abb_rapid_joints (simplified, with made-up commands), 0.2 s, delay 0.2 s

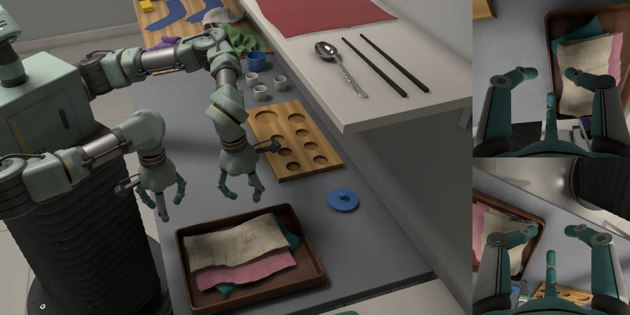R joints 105 4 -94 89 -109 105 90, 461 60 114, 0 0 -100, -76 65 0, 50, tips 0 -33 147, 29 16 146, -29 17 146. L joints 108 33 -106 84 -115 104 6, 586 223 112, 10 9 -99, 98 -18 8, 51, tips 0 33 147, 29 -17 146, -29 -16 147. Torso joints 242. Base. Camera 1114 -368 899, -52 55 -65, 76 64 -6
T_ROB_R: MoveAbsJ [104.8,4.3,-94.3,88.7,-108.7,105.5,90.4], v10, fine, tool0;
T_ROB_R: g_MoveTo 50.4;
T_ROB_R: Set_thumb [0.0,-33.2,146.7];
T_ROB_R: Set_index [28.6,16.4,146.3];
T_ROB_R: Set_middle [-29.1,16.5,146.2];
T_ROB_L: MoveAbsJ [108.2,32.6,-105.9,83.6,-114.6,103.7,6.2], v10, fine, tool0;
T_ROB_L: g_MoveTo 50.6;
T_ROB_L: Set_thumb [0.0,33.5,146.8];
T_ROB_L: Set_index [28.8,-16.6,146.5];
T_ROB_L: Set_middle [-28.8,-16.5,146.5];
Set_torso [242.0];
Set_base [0.0,0.0,0.0];

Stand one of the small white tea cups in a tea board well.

T_ROB_R: g_MoveTo 50.7;
T_ROB_R: Set_thumb [0.0,-33.3,146.2];
T_ROB_R: Set_index [28.3,16.4,146.3];
T_ROB_R: Set_middle [-29.0,16.5,146.2];
T_ROB_L: MoveAbsJ [108.7,35.7,-105.8,87.9,-115.5,104.0,10.1], v100, fine, tool0;
T_ROB_L: g_MoveTo 62.1;
T_ROB_L: Set_thumb [0.0,39.5,146.8];
T_ROB_L: Set_index [33.8,-19.6,146.5];
T_ROB_L: Set_middle [-33.8,-19.5,146.5];
